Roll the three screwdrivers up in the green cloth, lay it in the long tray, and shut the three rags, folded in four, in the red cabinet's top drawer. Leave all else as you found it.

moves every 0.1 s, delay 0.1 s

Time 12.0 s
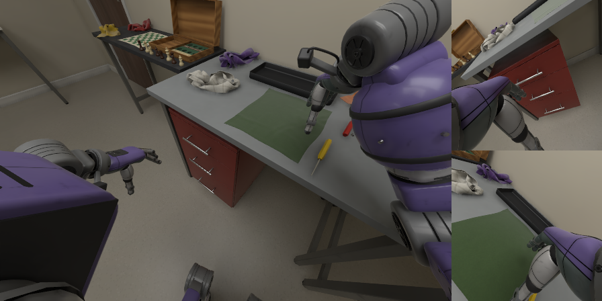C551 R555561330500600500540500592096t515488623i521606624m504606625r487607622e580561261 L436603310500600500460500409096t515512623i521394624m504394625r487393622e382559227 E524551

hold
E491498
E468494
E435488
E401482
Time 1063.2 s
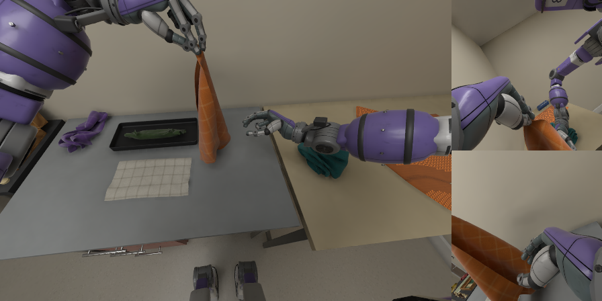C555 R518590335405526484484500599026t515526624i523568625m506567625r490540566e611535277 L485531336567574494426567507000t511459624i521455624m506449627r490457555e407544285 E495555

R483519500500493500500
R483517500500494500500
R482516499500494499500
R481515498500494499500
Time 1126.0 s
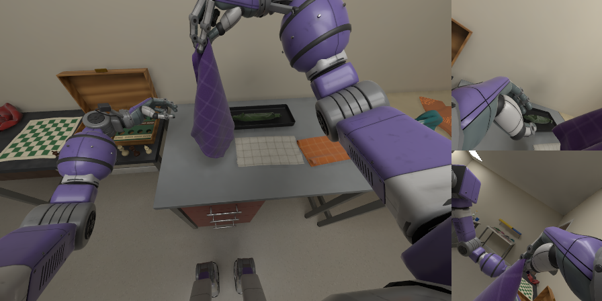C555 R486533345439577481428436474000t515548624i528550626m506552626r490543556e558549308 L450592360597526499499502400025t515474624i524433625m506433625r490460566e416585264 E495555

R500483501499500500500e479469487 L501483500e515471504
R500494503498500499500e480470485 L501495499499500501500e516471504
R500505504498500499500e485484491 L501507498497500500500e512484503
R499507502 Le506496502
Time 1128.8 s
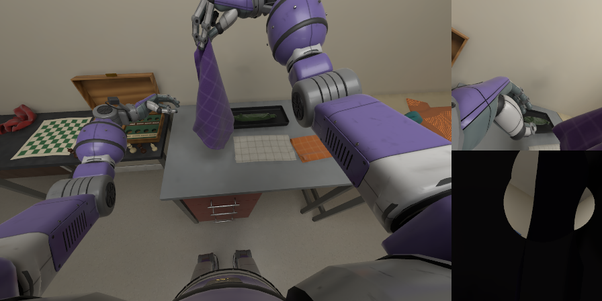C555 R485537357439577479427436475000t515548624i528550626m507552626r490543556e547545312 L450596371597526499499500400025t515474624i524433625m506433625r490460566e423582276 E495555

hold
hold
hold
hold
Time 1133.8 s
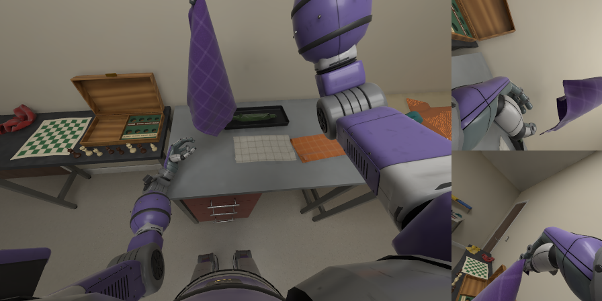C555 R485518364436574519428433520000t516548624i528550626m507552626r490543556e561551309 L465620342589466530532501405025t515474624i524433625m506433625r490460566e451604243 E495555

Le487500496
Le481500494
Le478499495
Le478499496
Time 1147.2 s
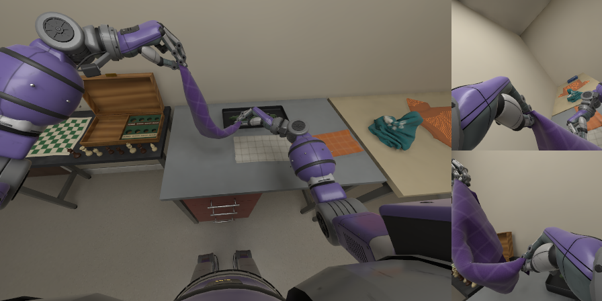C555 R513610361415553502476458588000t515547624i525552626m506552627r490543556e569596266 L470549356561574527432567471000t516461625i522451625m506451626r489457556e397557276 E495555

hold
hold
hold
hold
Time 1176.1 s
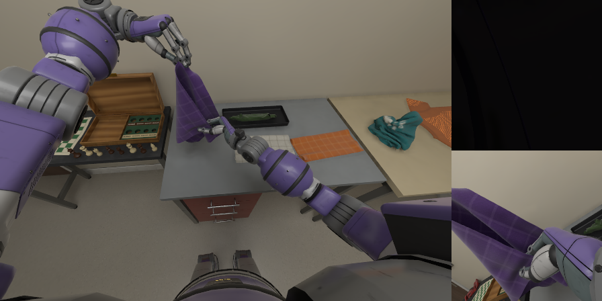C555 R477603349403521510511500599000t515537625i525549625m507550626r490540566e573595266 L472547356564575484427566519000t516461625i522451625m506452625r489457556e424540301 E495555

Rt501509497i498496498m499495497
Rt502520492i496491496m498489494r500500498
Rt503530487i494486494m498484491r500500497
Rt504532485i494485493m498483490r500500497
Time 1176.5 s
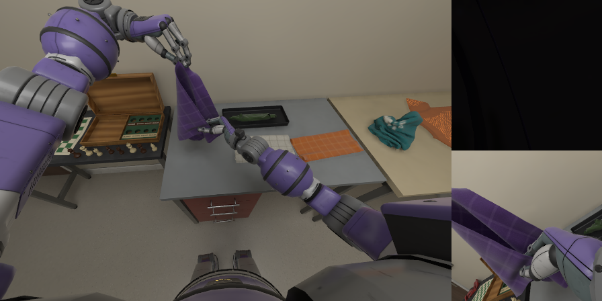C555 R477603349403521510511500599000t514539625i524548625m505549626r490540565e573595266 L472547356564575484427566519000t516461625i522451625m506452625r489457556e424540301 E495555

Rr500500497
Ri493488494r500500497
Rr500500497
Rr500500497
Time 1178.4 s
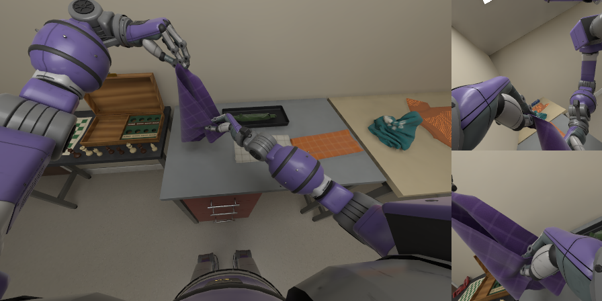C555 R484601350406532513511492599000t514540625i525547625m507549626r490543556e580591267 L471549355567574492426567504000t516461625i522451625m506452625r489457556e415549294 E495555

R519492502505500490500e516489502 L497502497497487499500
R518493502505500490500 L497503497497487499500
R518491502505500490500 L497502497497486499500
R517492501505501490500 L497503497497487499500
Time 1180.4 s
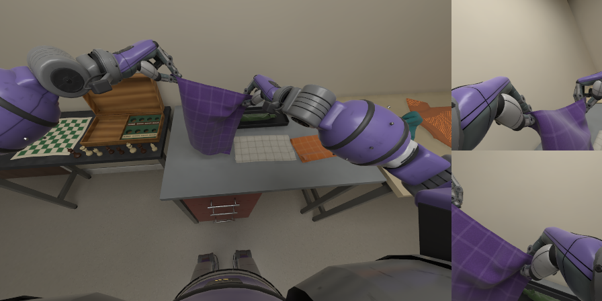C555 R515575353453580537492455589000t514540625i525548625m507549626r490543556e603565276 L465554351553576538465561429000t517461625i522451625m505455624r489457556e383548260 E495555

R503479500505501489500 L498501498497486499500
R502479501505500489500 L497502498497486499500
R501479500505500490500 L498502498497487500500
R500482500504500491500 L498502498497488500500
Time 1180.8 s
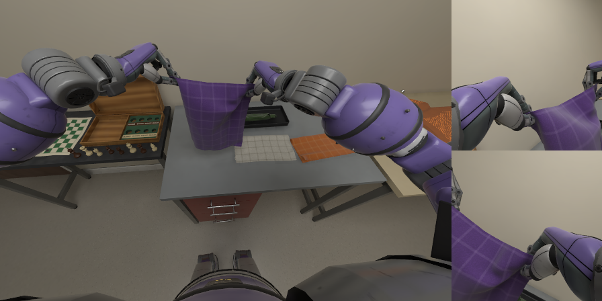C555 R517566353466584543486450586000t514540625i525548625m507549626r490543556e602561280 L464555350545577545481557420000t517461625i522451625m505456623r489457556e384553260 E495555

R499485500503500493500 L499502499498490500500
R499491500502500495500 L499501499499494500500
R500495500
L500500500
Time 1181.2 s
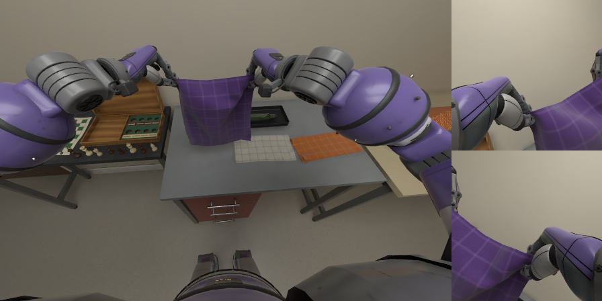C555 R517560353475585547481448583000t514540625i525548625m507549626r490543556e601558284 L463556350539579548492555417000t517461625i522451625m505457623r489457556e387557261 E495555

hold
hold
hold
hold
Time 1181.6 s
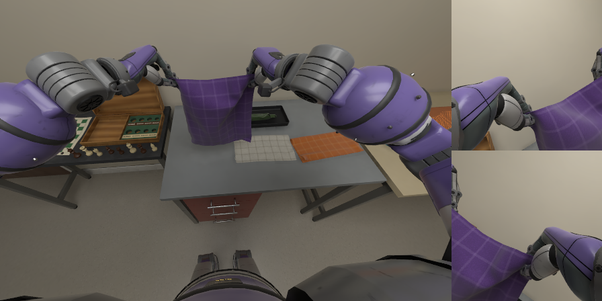C555 R517560353476585547480448583000t514540625i525548625m507549626r490543556e601558285 L463556350539579548492555417000t517461625i522451625m505457623r489457556e387557261 E495555

hold
hold
hold
hold
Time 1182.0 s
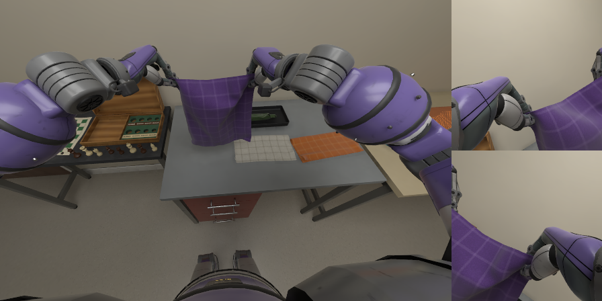C555 R517560353476585547480448583000t514540625i525548625m507549626r490543556e601558285 L463556350539579548492555417000t517461625i522451625m505457623r489457556e387557261 E495555

hold
hold
hold
hold
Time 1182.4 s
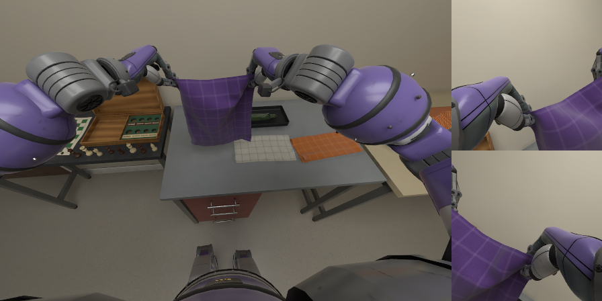C555 R517560353476585547480448583000t514540625i525548625m507549626r490543556e601558284 L463556350539579548492555417000t517461625i522451625m505457623r489457556e387557261 E495555

hold
hold
B497504500
B492512499
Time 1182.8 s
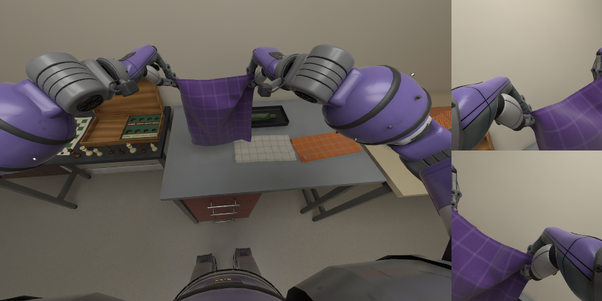C555 R517560353476585547480448583000t514540625i525548625m507549626r490543556e601558284 L463556350539579548492555417000t517461625i522451625m505457623r489457556e387557261 E495555

B487520499
B483527499
B480530499
B480531498
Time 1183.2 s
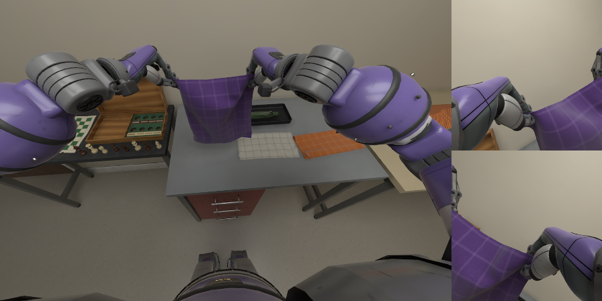C555 R517560353476585547480448583000t514540625i525548625m507549626r490543556e601558284 L463556350538579548492555417000t517461625i522451625m505457623r489457556e386557261 E495555

B482528498
B485522499
B490514500
hold
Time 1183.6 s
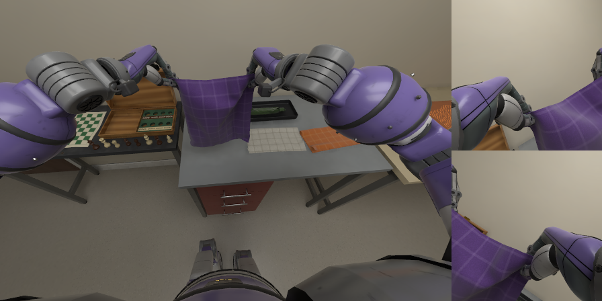C555 R517560353476585547480448583000t514540625i525548625m507549626r490543556e601558285 L463556350539578548492555417000t517461625i522451625m505457623r489457556e387557262 E495555

hold
hold
hold
hold
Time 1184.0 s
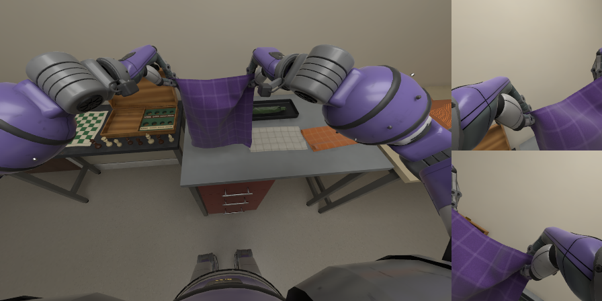C555 R517560353476585547480448583000t514540625i525548625m507549626r490543556e600558284 L463556350539579548492555417000t517461625i522451625m505457623r489457556e386557261 E495555

hold
hold
hold
hold
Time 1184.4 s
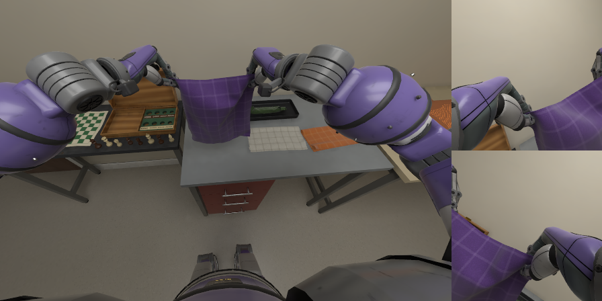C555 R517560353476585547480448583000t514540625i525548625m507549626r490543556e601558285 L463556350539579548492555417000t517461625i522451625m505457623r489457556e387557261 E495555

hold
hold
hold
hold
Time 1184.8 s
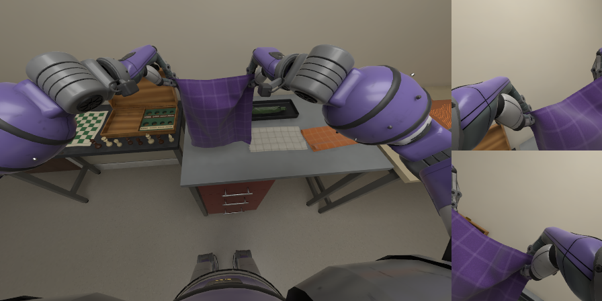C555 R517560353476585547480448583000t514540625i525548625m507549626r490543556e601558285 L463556350539579548492555417000t517461625i522451625m505457623r489457556e387557261 E495555

hold
R500506499 L499505499
R500513498 L498510498
R500519498 L497515497
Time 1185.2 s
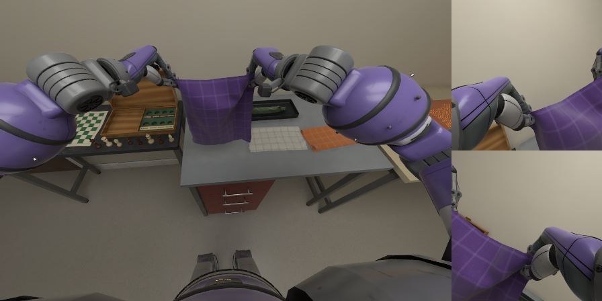C555 R517560353476585547480448583000t514540625i525548625m507549626r490543556e601558284 L463557350539579548492555417000t517461625i522451625m505457623r489457556e387557261 E495555

R500523498 L496518496500499500500
R500526497 L496520496
R500524497 L496518496500499499500
R500519498 L497515497
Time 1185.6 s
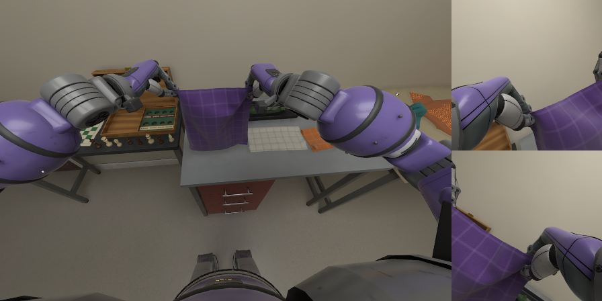C555 R517570352476585547480448583000t514540625i525548625m507549626r490543556e601562280 L461564348538579548493555417000t517461625i522451625m505457623r489457556e386560256 E495555

R500514498500499500500 L498512498
R500508499 L499507499
hold
hold
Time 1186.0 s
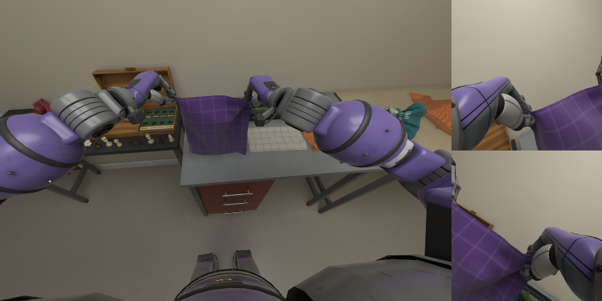C555 R517576351475585547480448583000t514540625i525548625m507549626r490543556e602565278 L460569347539578549494555417000t517461625i522451625m505457623r489457556e386562254 E495555

hold
hold
hold
hold
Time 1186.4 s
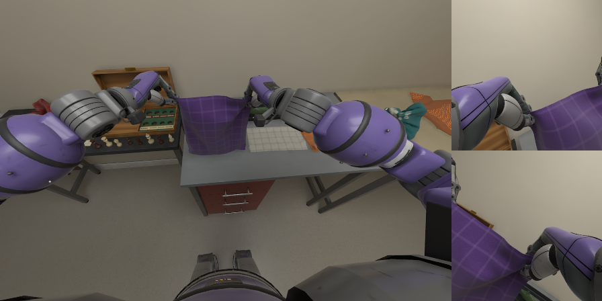C555 R517576351475585547480448583000t514540625i525548625m507549626r490543556e602565278 L460569347539578549494555417000t517461625i522451625m505457623r489457556e386562254 E495555

hold
hold
hold
hold
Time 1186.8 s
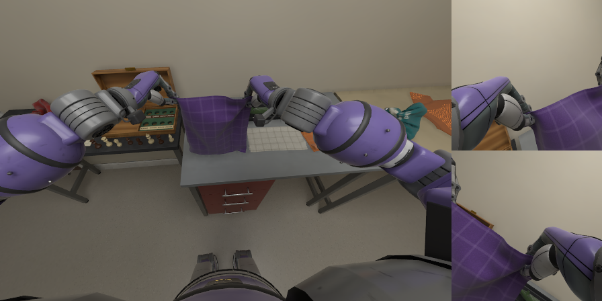C555 R517576351475585547480448583000t514540625i525548625m507549626r490543556e602565278 L460569347539578549494555417000t517461625i522451625m505457623r489457556e386562254 E495555

hold
hold
hold
hold
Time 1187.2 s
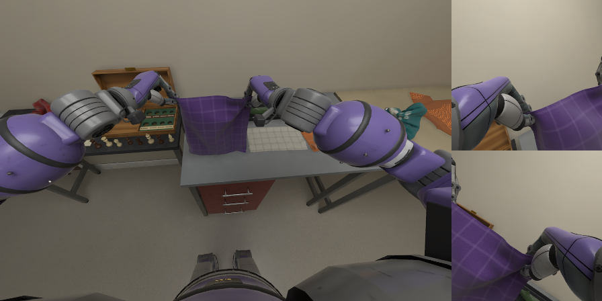C555 R517576351475585547480448583000t514540625i525548625m507549626r490543556e602565278 L460569347539578549494555417000t517461625i522451625m505457623r489457556e386562254 E495555

hold
hold
R500501501 L500501501
R499503504 L499503505
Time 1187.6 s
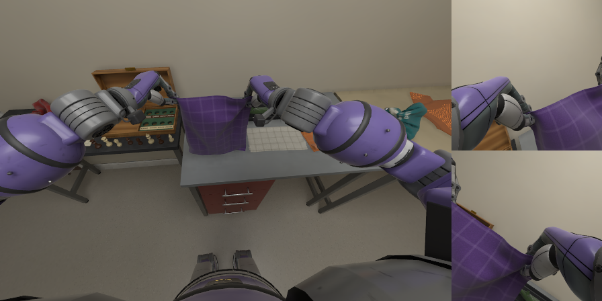C555 R517576351475585547480448583000t514540625i525548625m507549626r490543556e602565278 L460569347539578549494555417000t517461625i522451625m505457623r489457556e386562254 E495555

R499507509 L499507509
R499510514 L499510514
R499512517 L498512517
R498512519 L498512519
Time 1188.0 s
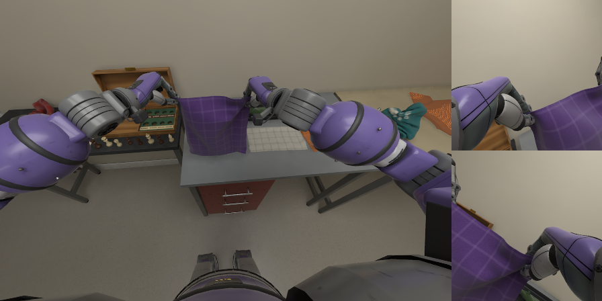C555 R517579355475585547480448583000t514540625i525548625m507549626r490543556e600566278 L460572351539578549494555417000t517461625i522451625m505457623r489457556e387563255 E495555

R498512519e493502506 L498512519
R499511519 L499511519
R499510520 L498510519
R499511520 L498511520
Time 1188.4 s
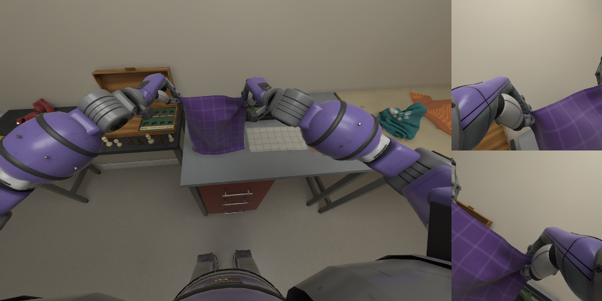C555 R516584363475585547480448583000t514540625i525548625m507549626r490543556e597567281 L459577359539578549494555417000t517461625i522451625m505457623r489457556e390566259 E495555

R498510520 L498510520
R498511519 L499511520
R498512519 L499512519
R499513517 L498512517
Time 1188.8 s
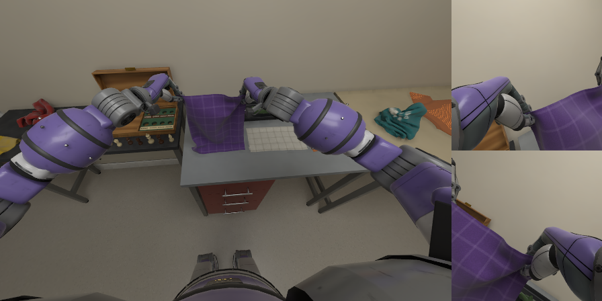C555 R515588372475585547480448583000t514540625i525548625m507549626r490543556e593569284 L459581367539578548494555417000t517461625i522451625m505457623r489457556e394567264 E495555

R499514516 L498514516
R499515516 L498515516
R499516516 L499516516
R499516516 L499516515
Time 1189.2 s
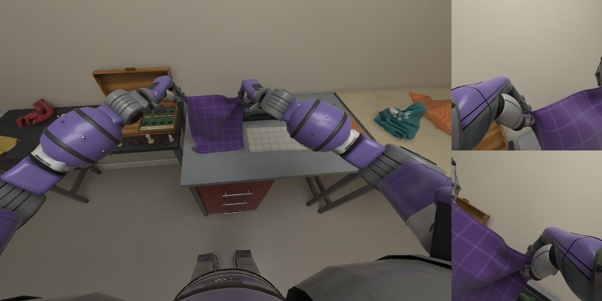C555 R515594379475585547480448583000t514540625i525548625m507549626r490543556e589571286 L458587375539578549494555417000t517461625i522451625m505457623r489457556e398568268 E495555

R499516515 L499517515
R499516514 L498516515
R499517514e489502506 L499517515
R499517514e488502506 L498517515
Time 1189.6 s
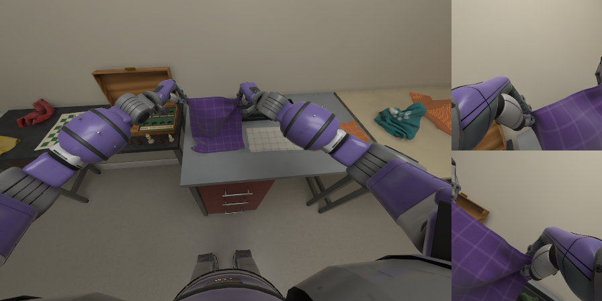C555 R515601386475585547480448583000t514540625i525548625m507549626r490543556e584573288 L458594381539578549494555417000t517461625i522451625m505457623r489457556e402569272 E495555

R499517515e487503506 L499517514
R498518514e486504505 L499517514
R499517513 L499517514
R499513511 L499514511
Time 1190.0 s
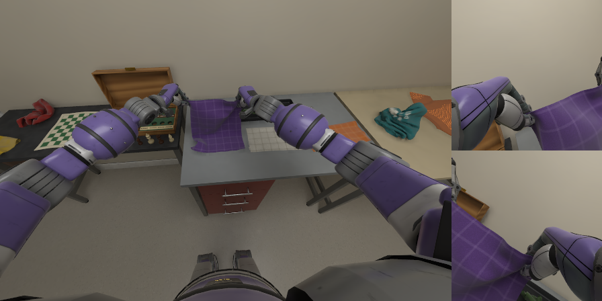C555 R514609391475585547480448583000t514540625i525548625m507549626r490543556e578574291 L457602387539578549494555417000t517461625i522451625m505457623r489457556e406569276 E495555

R500510508 L499510507
R500505504 L499505504
hold
L500500500
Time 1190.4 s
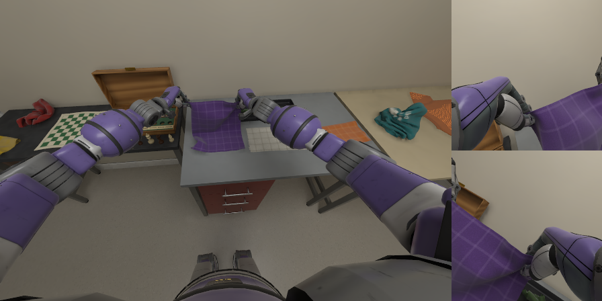C555 R514613395475585547480448583000t514540625i525548625m507549626r490543556e574575292 L457606391539578549494555417000t517461625i522451625m505457623r489457556e409568280 E495555

hold
hold
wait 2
R501501501
hold
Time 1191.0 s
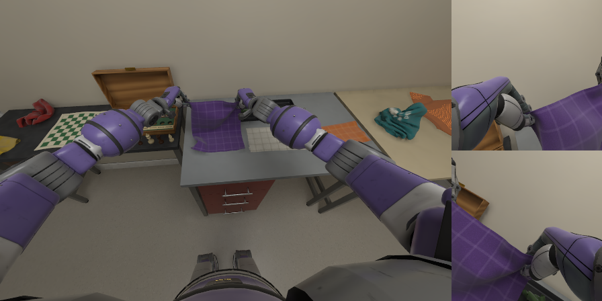C555 R514613395475585547480448583000t514540625i525548625m507549626r490543556e574575292 L457606391539578549494555417000t517461625i522451625m505457623r489457556e409568280 E495555

R500500500
hold
hold
hold
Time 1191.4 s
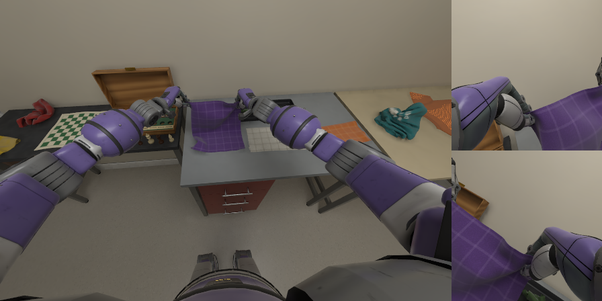C555 R514613395475585547480448583000t514540625i525548625m507549626r490543556e574575292 L457606391539578549494555417000t517461625i522451625m505457623r489457556e409568280 E495555

hold
hold
hold
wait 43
R500497500499500500500 L500496500498500500500
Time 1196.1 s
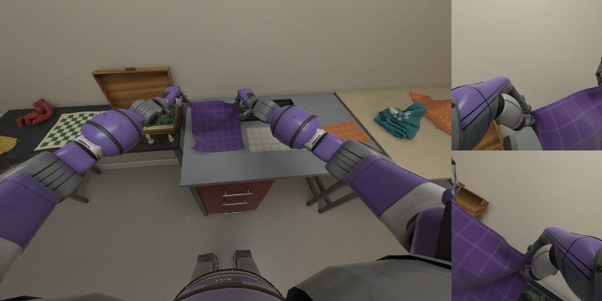C555 R514613395475585547480448583000t514540625i525548625m507549626r490543556e574575292 L457606391539578549494555417000t517461625i522451625m505457623r489457556e409568280 E495555

R500493500497500500500 L500492500495500500500
R500489500496500500500 L500487499493500500500
R500488499495500499500 L500485499492500501500
R500488498494500499500 L500484499491499501500
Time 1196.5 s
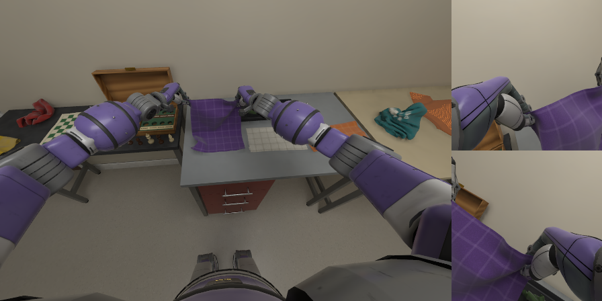C555 R514610395475587543480452585000t514540625i525548625m507549626r490543556e576572294 L457602390538582543494549413000t517461625i522450625m505457623r489457556e407564281 E495555

R500487499494500499500 L500484499491499500500m499508495e493475509
R499488499494500500500 L500484498491500500500e494474509
R500488499494500500500 L499484499491500501500
R500487499494500499500 L500484499491500501500
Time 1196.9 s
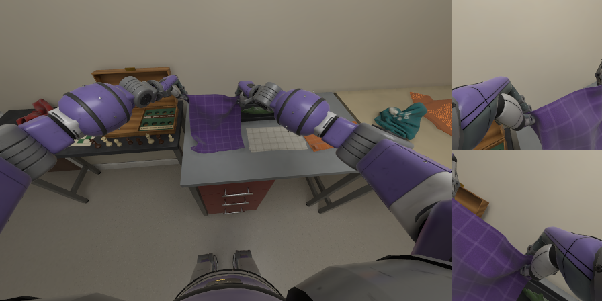C555 R514605394476590536480459589000t514540625i525548625m507549626r490543556e578566297 L457596390537587533494537407000t518461625i522450625m506457623r489457556e404554285 E495555

R500487499494500499500 L500484499491500501500
R499487499494500499500 L500484499491500500500
R499488499494500500500e502484507 L500484500492500500500
R500490499495500500500 L500487500493500500500
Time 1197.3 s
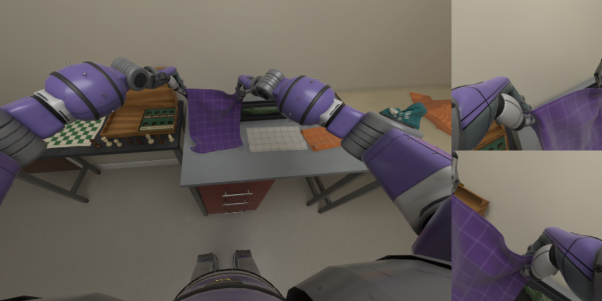C555 R514600393477593528479467592000t514541625i525548625m507549626r490543556e579561300 L457589389537590521494525403000t518461625i523450625m506457623r489457556e404547288 E495555

R501493499496500499500 L500490500495500501500
R500496499 L500495499
L500498500499500500500
hold
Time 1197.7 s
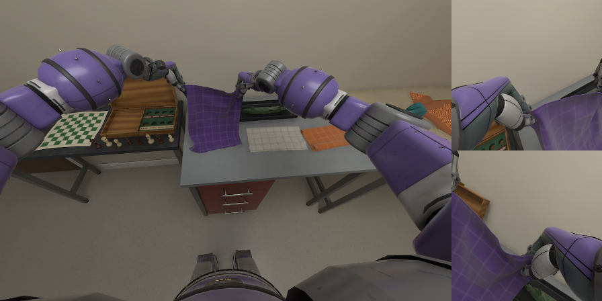C555 R514597393478595524479472594000t514541625i525548625m507549626r490543556e579556301 L457586388536592516494519402000t518461625i523450625m506457623r489457556e405544289 E495555

R500500500 L500500500
hold
hold
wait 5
R500498498 L500498500500499502500
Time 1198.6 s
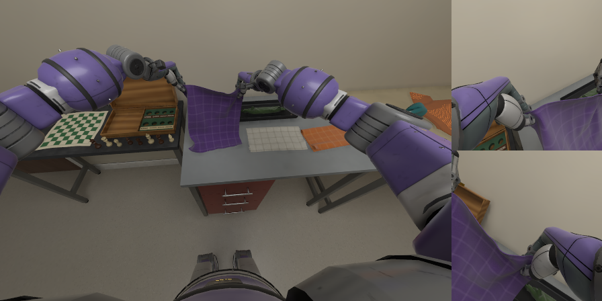C555 R514597393478595524479472594000t514541625i525548625m507549626r490543556e579556301 L457586388536592516494519402000t518461625i523450625m506457623r489457556e405544289 E495555

R500496496 L501495499501499505500
R500494493 L502491499501499507500
R500494492 L502490499501498509500
R500493492 L502489498502498509500
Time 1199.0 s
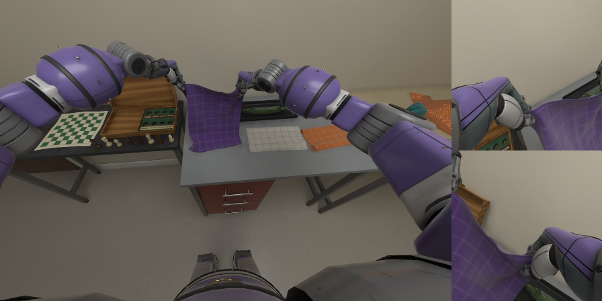C555 R514596391478595524479472594000t514541625i525548625m507549626r490543556e580556301 L457584388531594517494520402000t518461625i523450625m506457623r489457556e405542290 E495555

R500493491 L503490498502499509500
R499493491 L502489498501499510500
R499493491 L503490498501498509500
R500494493 L503491499501499508500
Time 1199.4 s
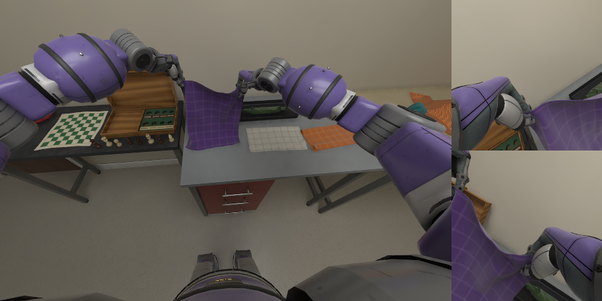C555 R514593388478595524479472594000t514541625i525548625m507549626r490543556e583556300 L457580388517596520494521402000t518461625i523450625m506457623r489457556e406539291 E495555

R501496495 L502495499501499506500
R500498498 L500497500
hold
hold
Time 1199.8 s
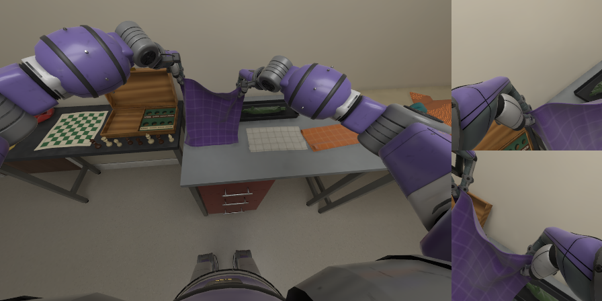C555 R514591385478595524479472594000t514541625i525548625m507549626r490543556e584555299 L457577387509597522494522403000t518461625i523450625m506457623r489457556e407537292 E495555

L500500500
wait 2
L501500499
L501501499
hold
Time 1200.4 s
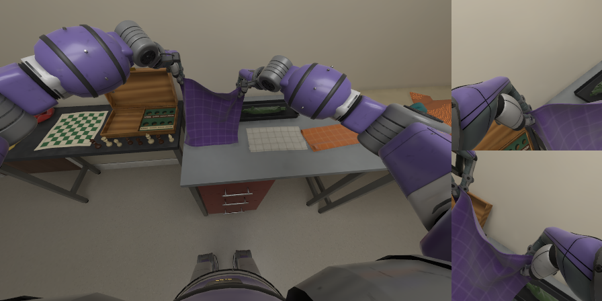C555 R514591385478595524479472594000t514541625i525548625m507549626r490543556e584555299 L457577387509597522494522403000t518461625i523450625m506457623r489457556e407537292 E495555

hold
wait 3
R500502503501500500500 L499503503501500500500
R499504507502500501500 L498506506502500500500
R498507511503500501500 L498510509503501500500
